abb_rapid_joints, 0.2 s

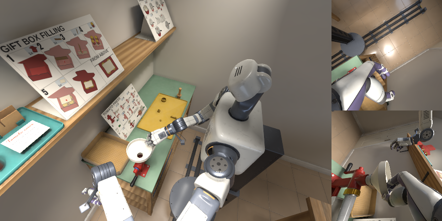R joints 17 18 -56 130 -3 -64 -16, 432 54 1084, 69 1 -72, 25 93 25, 0, tips 15 40 124, 24 53 125, 6 54 126, -10 43 56, -22 42 51. L joints 71 75 -74 111 69 -84 -137, 530 431 1139, 78 18 -60, 62 -3 79, 43, tips 16 -18 125, 24 -75 125, 6 -75 125, -10 -40 66, -21 -39 59. Torso joints 867. Base. Camera 196 510 1891, 21 -67 -72, -93 -36 6
T_ROB_R: MoveAbsJ [17.0,17.8,-56.0,129.8,-2.7,-64.0,-15.9], vmax, fine, tool0;
T_ROB_R: g_MoveTo 0.0;
T_ROB_R: Set_thumb [15.2,40.4,124.1];
T_ROB_R: Set_index [23.8,52.9,125.4];
T_ROB_R: Set_middle [6.3,54.4,125.8];
T_ROB_R: Set_ring [-10.0,43.2,55.7];
T_ROB_R: Set_little [-22.0,42.1,50.7];
T_ROB_L: MoveAbsJ [71.4,74.9,-73.8,111.3,68.7,-83.7,-137.5], vmax, fine, tool0;
T_ROB_L: g_MoveTo 42.5;
T_ROB_L: Set_thumb [15.5,-17.9,124.6];
T_ROB_L: Set_index [23.9,-75.4,125.4];
T_ROB_L: Set_middle [6.1,-75.4,125.1];
T_ROB_L: Set_ring [-10.2,-40.2,65.7];
T_ROB_L: Set_little [-21.0,-38.6,59.4];
Set_torso [866.9];
Set_base [0.0,0.0,0.0];

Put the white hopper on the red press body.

T_ROB_R: MoveAbsJ [16.5,18.2,-56.1,129.6,-3.2,-63.1,-15.7], vmax, fine, tool0;
T_ROB_R: Set_thumb [18.6,56.6,118.0];
T_ROB_R: Set_index [22.3,46.5,123.0];
T_ROB_R: Set_middle [5.4,42.5,119.5];
T_ROB_R: Set_ring [-10.3,42.6,55.9];
T_ROB_R: Set_little [-21.3,41.3,51.1];
T_ROB_L: g_MoveTo 42.6;
T_ROB_L: Set_thumb [15.4,-18.0,124.6];
T_ROB_L: Set_middle [6.1,-76.0,125.4];
T_ROB_L: Set_ring [-10.2,-40.1,65.6];
T_ROB_L: Set_little [-20.6,-38.6,59.5];
